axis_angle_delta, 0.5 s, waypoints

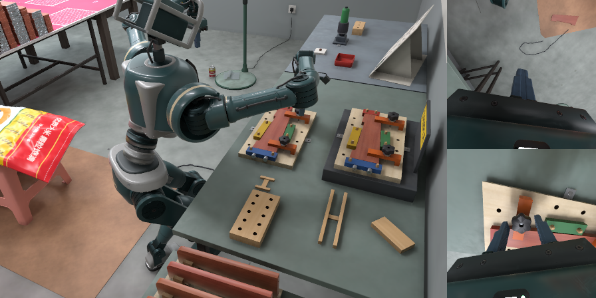R 528 -144 854, 1 0 -100, -50 -86 0, 50. L 350 379 991, 0 0 -100, -17 99 0, 0. Base. Camera -348 -1082 1605, 39 70 -60, 86 -51 -3

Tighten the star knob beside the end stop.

right position: -1.6 -0.3 9.4; rotation: 0.75 -0.62 -0.23 0.1
left position: 0.0 0.0 0.0; gripper: 0.0
base: 0.0 0.0 0.0
